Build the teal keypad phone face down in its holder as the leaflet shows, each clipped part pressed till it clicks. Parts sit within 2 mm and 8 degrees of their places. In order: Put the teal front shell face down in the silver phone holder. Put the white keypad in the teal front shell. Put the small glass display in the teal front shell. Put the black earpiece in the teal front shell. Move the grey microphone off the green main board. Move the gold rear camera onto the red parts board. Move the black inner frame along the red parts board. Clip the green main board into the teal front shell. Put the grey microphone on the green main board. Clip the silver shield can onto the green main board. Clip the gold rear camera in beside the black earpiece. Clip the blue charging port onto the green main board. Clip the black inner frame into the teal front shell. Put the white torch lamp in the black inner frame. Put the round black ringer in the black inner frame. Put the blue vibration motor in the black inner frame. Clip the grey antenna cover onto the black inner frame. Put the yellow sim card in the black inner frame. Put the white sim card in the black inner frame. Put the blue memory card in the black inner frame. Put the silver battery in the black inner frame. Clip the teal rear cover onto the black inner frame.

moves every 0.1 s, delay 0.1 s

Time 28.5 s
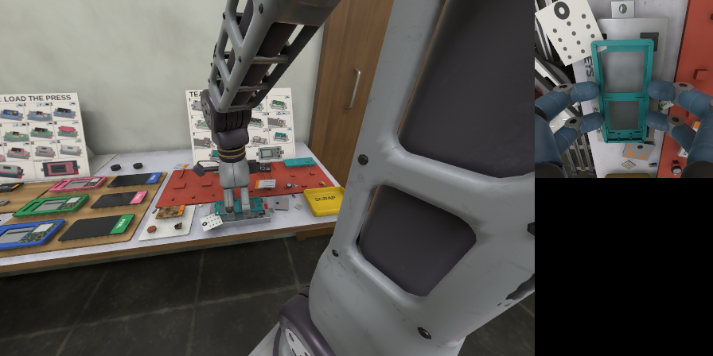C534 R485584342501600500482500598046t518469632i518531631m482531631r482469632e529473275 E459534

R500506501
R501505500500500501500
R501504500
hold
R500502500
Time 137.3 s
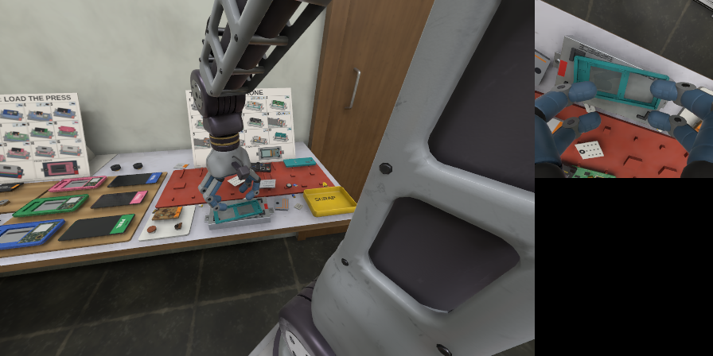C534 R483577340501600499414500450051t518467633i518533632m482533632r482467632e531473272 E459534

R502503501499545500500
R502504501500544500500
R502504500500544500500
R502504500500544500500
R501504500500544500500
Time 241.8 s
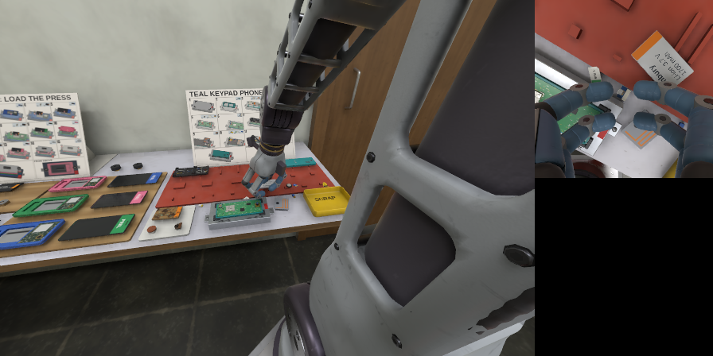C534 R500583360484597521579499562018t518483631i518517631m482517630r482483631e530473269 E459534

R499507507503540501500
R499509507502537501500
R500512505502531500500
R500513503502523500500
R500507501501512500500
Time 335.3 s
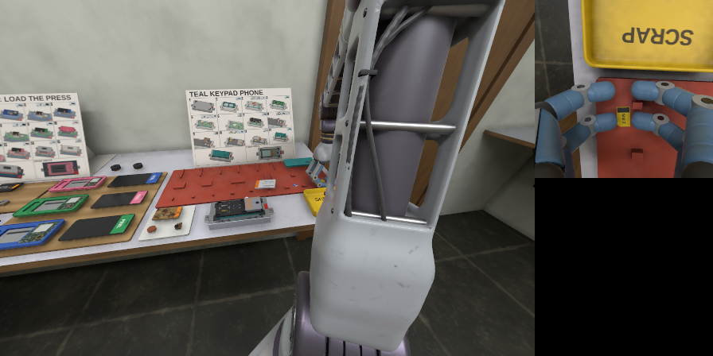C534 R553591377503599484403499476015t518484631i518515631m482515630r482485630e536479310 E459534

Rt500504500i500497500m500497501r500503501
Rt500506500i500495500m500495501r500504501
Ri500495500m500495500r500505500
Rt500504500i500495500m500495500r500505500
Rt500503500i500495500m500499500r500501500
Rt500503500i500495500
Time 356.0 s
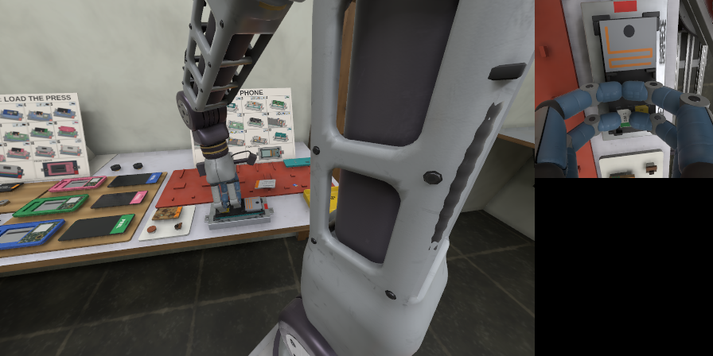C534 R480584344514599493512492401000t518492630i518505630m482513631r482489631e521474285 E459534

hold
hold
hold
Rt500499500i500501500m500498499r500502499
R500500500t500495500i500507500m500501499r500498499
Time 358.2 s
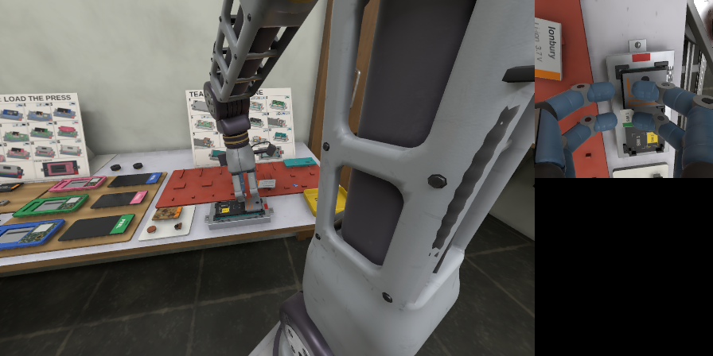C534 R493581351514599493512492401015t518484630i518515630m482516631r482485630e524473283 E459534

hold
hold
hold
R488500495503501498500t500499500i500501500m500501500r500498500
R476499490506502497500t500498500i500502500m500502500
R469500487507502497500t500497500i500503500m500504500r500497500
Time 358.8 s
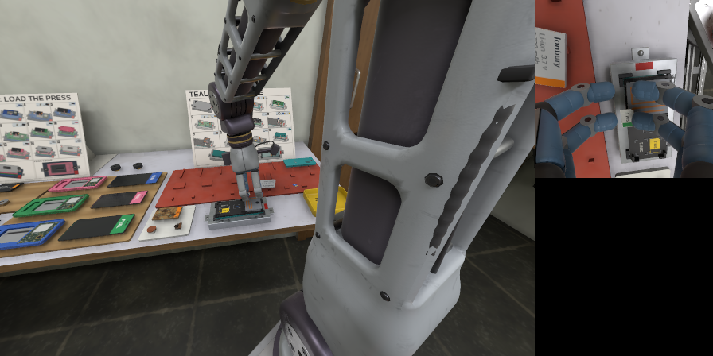C534 R493581351515599495511493401015t518484630i518515630m482516631r482485631e524473283 E459534

R472502488507502497500t500499500i500502500m500503500r500499500
R479504491505502498500t500497500i500503500m500505500r500497500
R486503494503502499500m500504500
R493502497i500502500
Rm500502500
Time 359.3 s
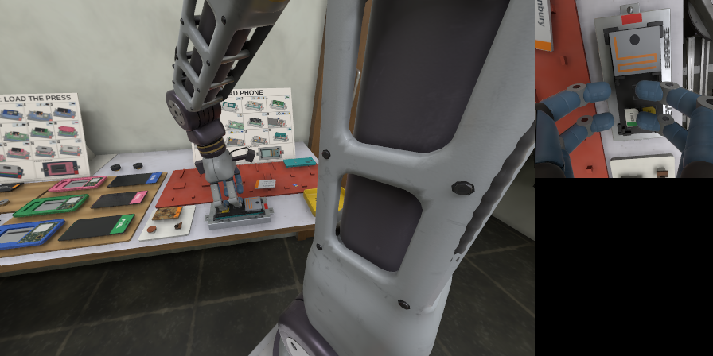C534 R481582346520598504508503400023t518480630i518519631m482521631r482481631e522473283 E459534

Rm500501500
hold
Rm500499500
R500501501502499499500
R499503502504499499500m500498500
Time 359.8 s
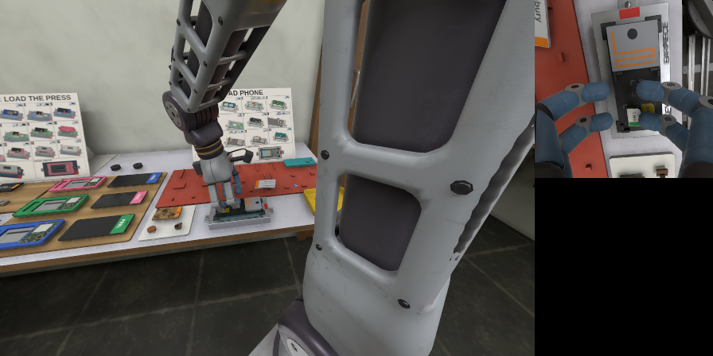C534 R480582346520598504507503400025t518479630i518520631m482522631r482480631e522473283 E459534

R499504502504499499500
R500503501
R500503500m500499500
hold
hold
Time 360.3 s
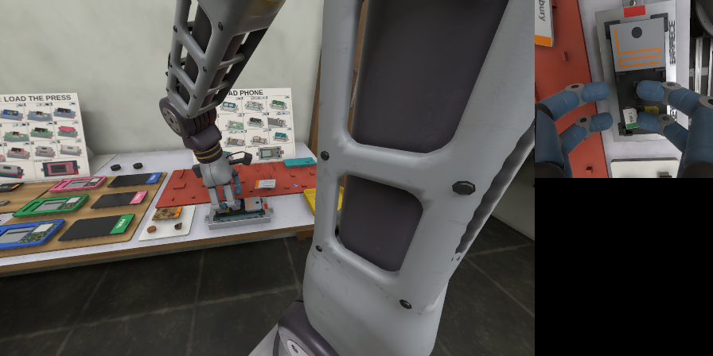C534 R480584347521597509509507401025t518479630i518520631m482521631r482480631e522473283 E459534

hold
R500500499496497502500
R499500499493495504500
R499501498491494506500
R499501498492494506500
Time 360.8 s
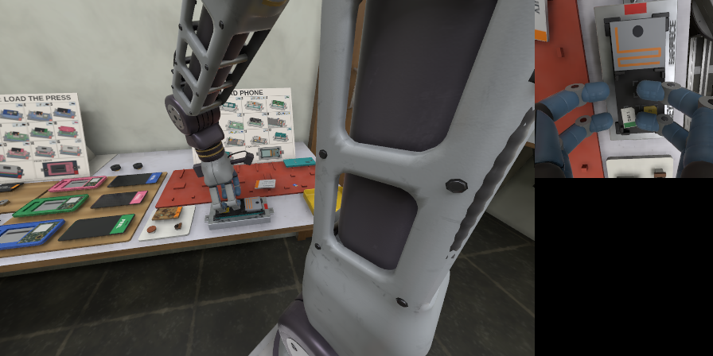C534 R480584346517598503513501401025t518479630i518520631m482519630r482480631e522474283 E459534

R499500499495496504500m500502501
Rm500503501
R500500500
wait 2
R500500499
R500501496
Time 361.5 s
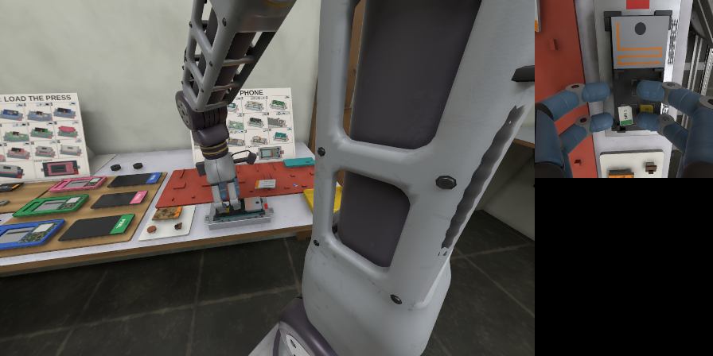C534 R479584345512599498517496402025t518479630i518520631m482521631r482480631e522474284 E459534

R501501494
R501500494
R501500495
R501500496
R501500497
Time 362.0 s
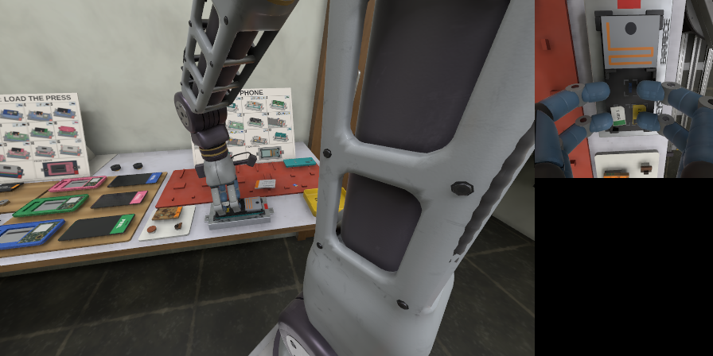C534 R480584343512599498517496402025t518479630i518520631m482521631r482480631e523473282 E459534

R500500498
R500500498
hold
hold
hold
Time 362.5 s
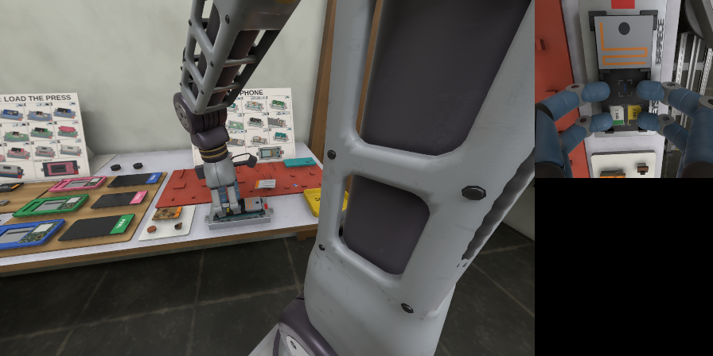C534 R480584342512599498517496402025t518479630i518520631m482521631r482480631e524473281 E459534

R503495503500506500500t500503500i500498500m500497500r500502500
R507491506500514500500t500505500i500495500m500495500r500504500
R514491511500527499500t500501499i500498499m500498499r500502499
R519496515500537499500t500502499i500495498m500496498r500505498
R521499518500543499500t500501500i500498500m500498500r500502500
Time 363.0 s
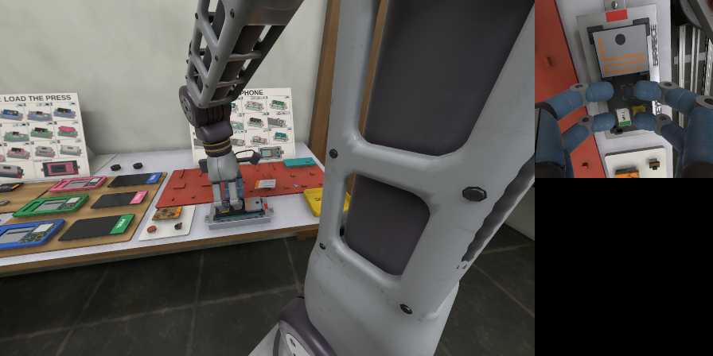C534 R483582344512599496499496400018t518483630i518517630m482517630r482483630e524473281 E459534

R520500517500545499500t500500501i500498500m500498500r500502500
R519500516500545499500t500502499i500496498m500495498r500504498
R519499516500544499500t500499501i500501501m500500501r500499501
R518500515500544499500t500502500i500498500m500498500r500502500
R518500515500545499500t500500501i500502502m500502502r500498502
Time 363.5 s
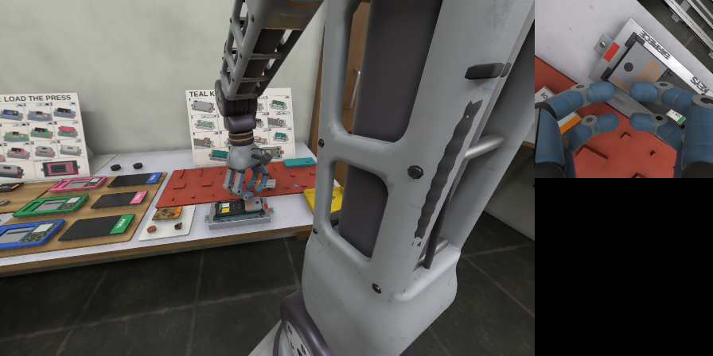C534 R492581352507599488429496430013t518484630i518513629m482513629r482487629e524474286 E459534

R517500514500545499500
R518500514500544499500
R517500514499544499500m500501500r500499500
R518500514499544499500
R517500513499544499500
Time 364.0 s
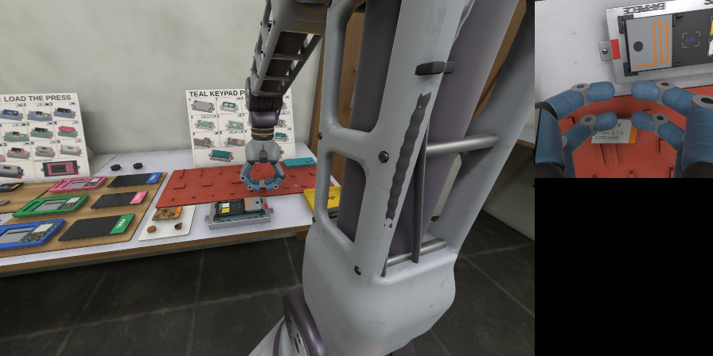C534 R501581360497599485400497500015t518484631i518515631m482515631r482485631e525474289 E459534

R517500513500545499500
R518500513500545500500
R518500514500544500500
R518500514499544500500
R518501514499545500500
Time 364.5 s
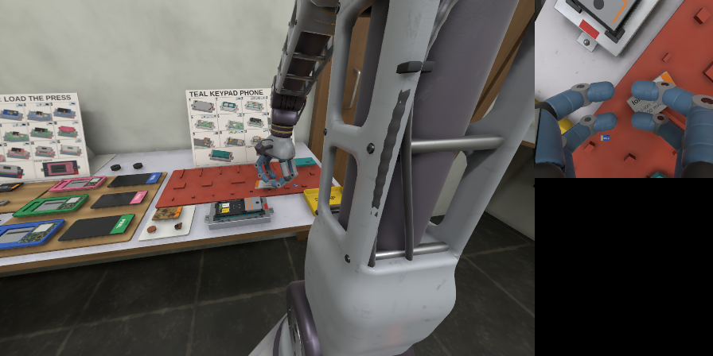C534 R510581367487599490429498570015t518484631i518515631m482515631r482485631e527474291 E459534

R520502514499545500500
R520503514500544500500
R520505515500544500500
R519508514500543500500
R515514511500535500500
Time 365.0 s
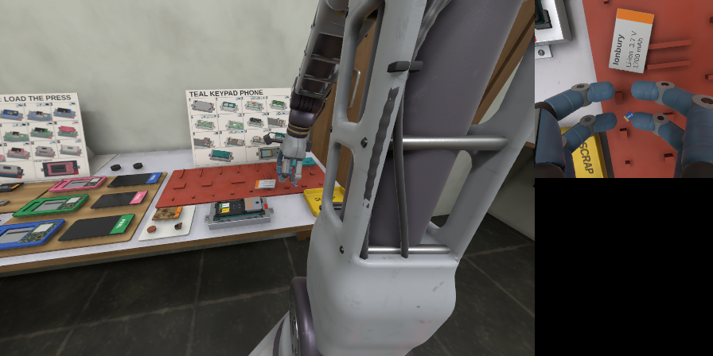C534 R519582374483599500499499600015t518484631i518515631m482515631r482485631e529474292 E459534

R510516507500525500500
R504512503500514500500
hold
R500500500
hold
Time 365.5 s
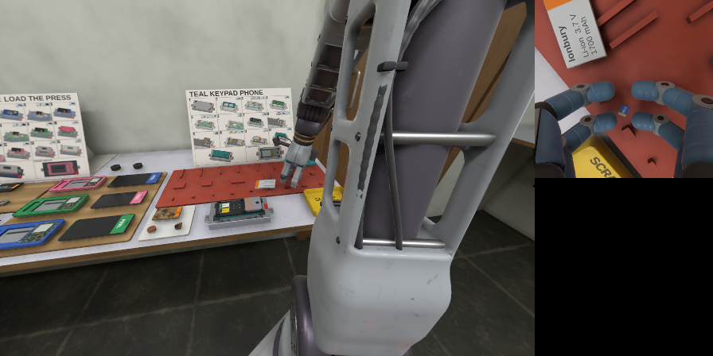C534 R524588378484598506538500593015t518484631i518515631m482515631r482484631e530475295 E459534

hold
R500501500
R500503500
R500505500
R500506500
R500507500
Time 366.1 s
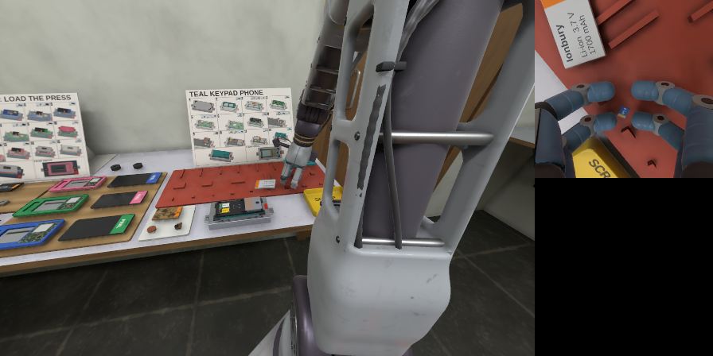C534 R524589378484598507537500593015t518484631i518515631m482515631r482484631e530475296 E459534

R500507500
R500506500
hold
R500502500
hold
Rt500502500i500498500m500499501r500501501
Rt500506500i500495500m500496501r500504501
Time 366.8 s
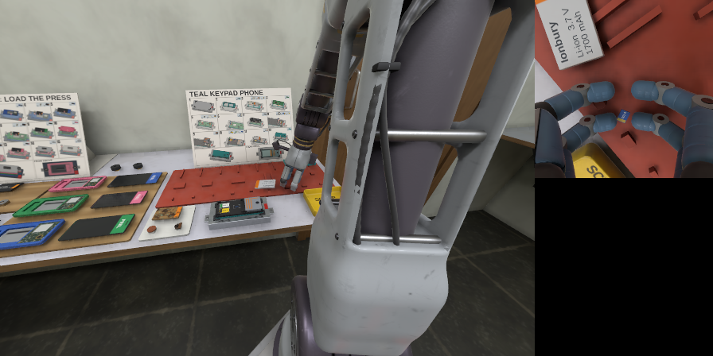C534 R524591378484599507537500593015t518484631i518515631m482515630r482484630e530475297 E459534

Ri500495500
Rt500504500i500495500m500495501r500505501
Rt500503500i500495500m500495500r500505500
Rt500503500i500495500m500495500r500505500
Rt500504500i500495500m500495500r500500499
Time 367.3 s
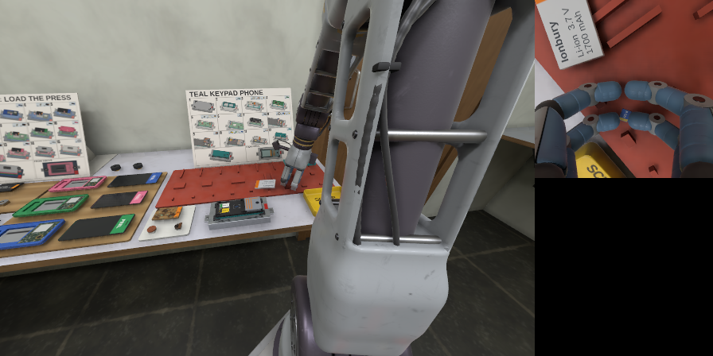C534 R524591378484599507537500593001t518491631i518508631m482511631r482488631e530475297 E459534

Rt500504500m500495500r500500499
Rm500495500
Rt500503499m500496501
Rt500502498i500495497m500499500r500503499
hold
Rt500502498i500494497r500504499
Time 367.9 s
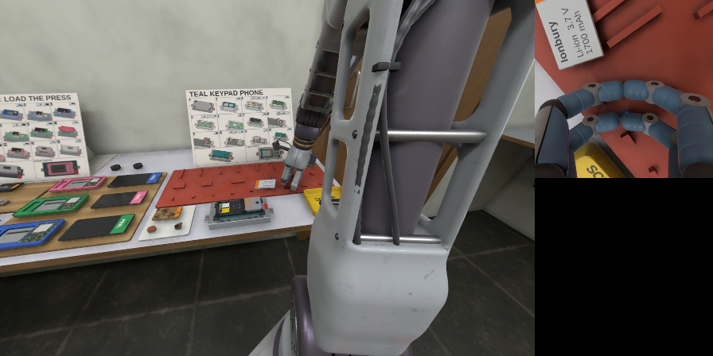C534 R524591378484599507537500593000t518494631i518506632m482504629r482488630e530475297 E459534

Rt500503498
hold
R500499500
R500497501t500502498i500496497
R500493501
R500491500m500499500
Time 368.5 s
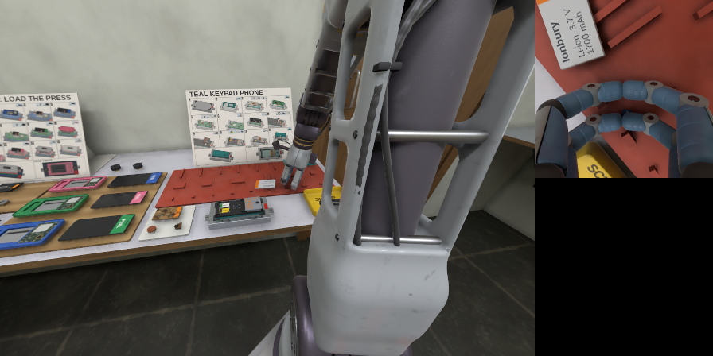C534 R524591378484599507537500593000t518493631i518505631m482505629r482490629e530475297 E459534

hold
R500498500t500502499i500497498
hold
Rt500501499
hold
R501498502498508503500t500500499i500498498m500500499
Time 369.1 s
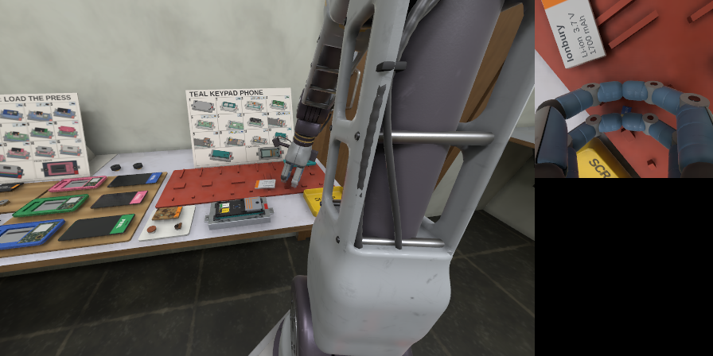C534 R524589378484598507537500593000t518493631i518505631m482505629r482491629e530475295 E459534

R503496506494522509500t500497499i500503499m500503500r500499500
R503496507493526510500t500493500i500508500m500507501r500497501
R502498505496516506500t500493500i500509500m500508501r500496501
R500499501m500506501r500497501
Rt500499501
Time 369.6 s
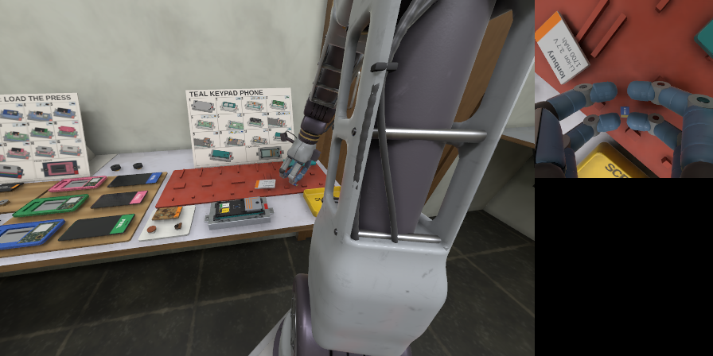C534 R524587380475597505560511579011t518486630i518513630m482512630r482488630e531476298 E459534

hold
Rt500501500i500500501
R500502499502500499500i500499500
R500504499504500497500
R500506498506500497500t500501500i500499500
R500506499506500497500
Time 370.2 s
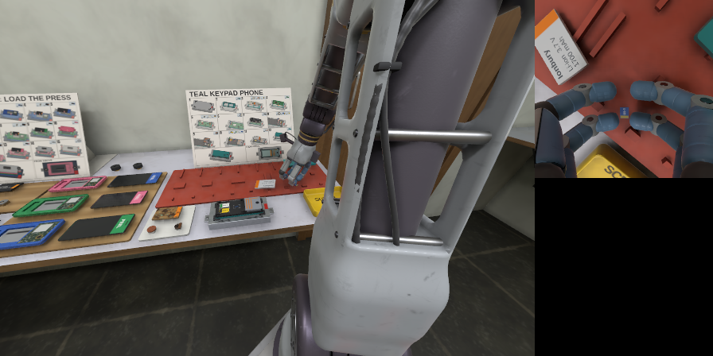C534 R524588380478597509560507579012t518486631i518514630m482513630r482487630e531475297 E459534

R500506499505500497500
R500506500503500497500
R500506499
R500504500501500500500
hold
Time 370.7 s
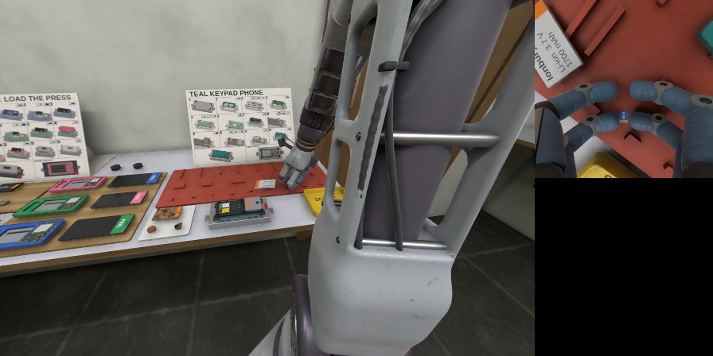C534 R524591380481597515561499580011t518487631i518514631m482514630r482487630e530475295 E459534

Rm500500501
Rt500501500i500499500r500500501
Rt500504500i500495500m500496501r500504501
Rt500505500
Rt500504500i500495500m500496501r500504501
Rt500504500i500495500m500495500r500505500
R500503500t500503500i500495500m500500501r500500501
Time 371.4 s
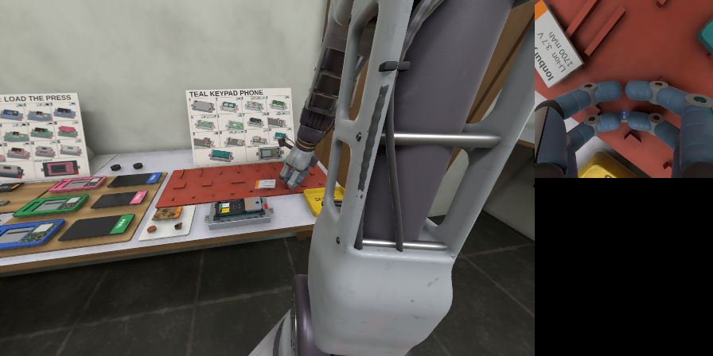C534 R524591380481597515561499580002t518491631i518509631m482511630r482489630e530475294 E459534

Rt500504500m500500499
Rt500500498i500497497m500496498r500504498
Rt500500498
Rt500501499i500496498m500495499r500505499
Ri500497499
hold
R500502500t500502499
R500500500
R500498500
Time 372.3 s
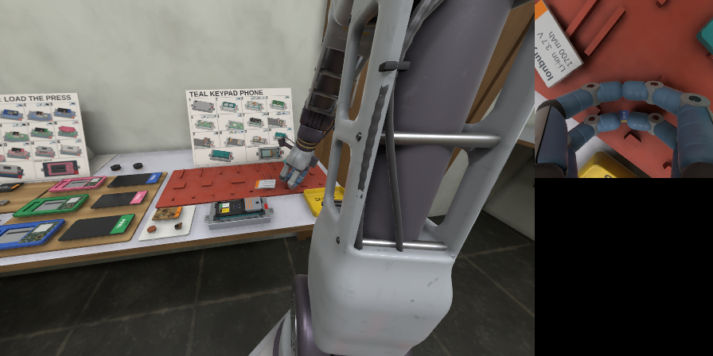C534 R524591380481597515560499580000t518493631i518506631m482511631r482489630e530475295 E459534

R500494500
R500492500
R500494500
hold
hold
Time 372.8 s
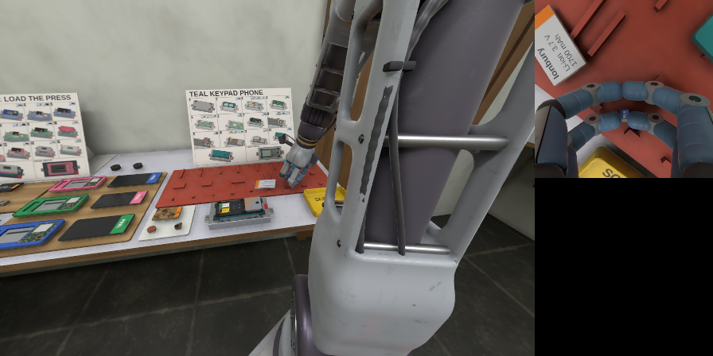C534 R524588380481597515560499580000t518493631i518506631m482511631r482489631e530474293 E459534

R500493500
R498486498500499500500
R489480491500494500500
R478479482500489500500t500501499
R464483471500482500500
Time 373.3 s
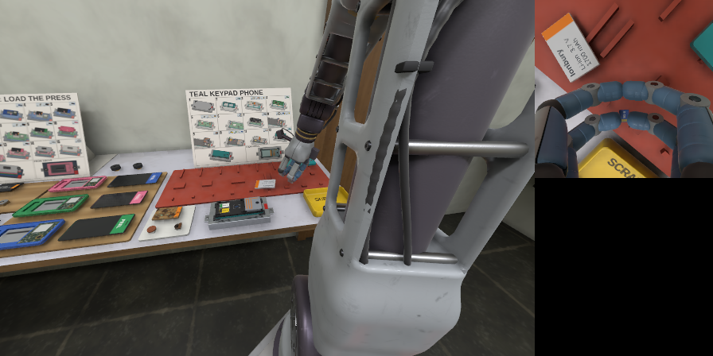C534 R522583377480597514556499583000t518493631i518506631m482511631r482489631e530474289 E459534

R455490463499477500500i500498498
R450496459499473501500
R449499458499471501500
R449500458499471501500
R449500459499472501500
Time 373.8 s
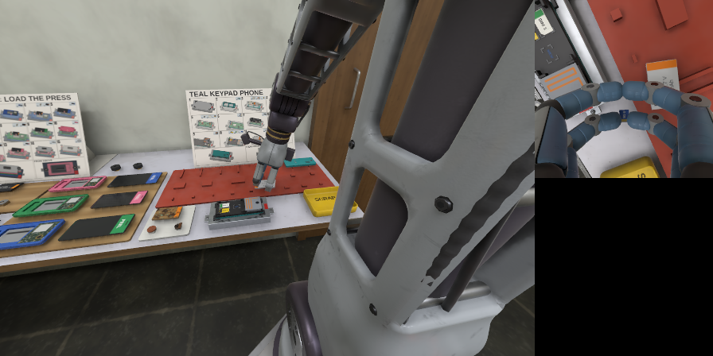C534 R499579358477597504517499599000t518493630i518506630m482511631r482489631e529473275 E459534

R454501463499476501500
R461503468499481501500
R473506478499488501500
R484509487499493501500
R493508495499496501500
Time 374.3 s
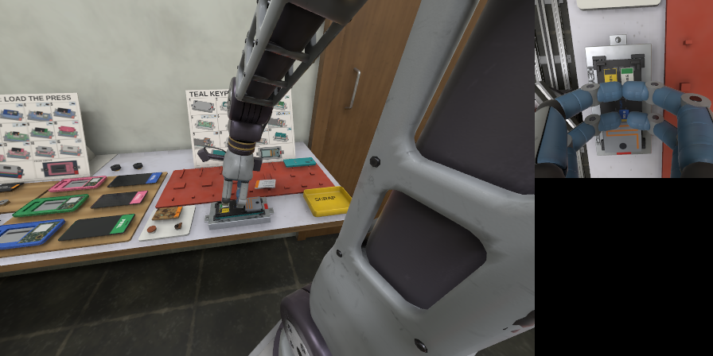C534 R480580342476597496484500599000t518493630i518506630m482511631r482489631e531473271 E459534

hold
R500500500500500501500
hold
hold
hold
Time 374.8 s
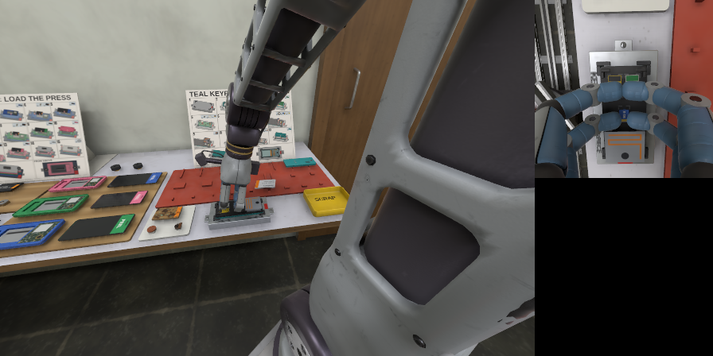C534 R479582341475597495482500598000t518493630i518506630m482511631r482489631e530473272 E459534

R500501500
R500503500
R500505500
R500505500
R500504500
hold
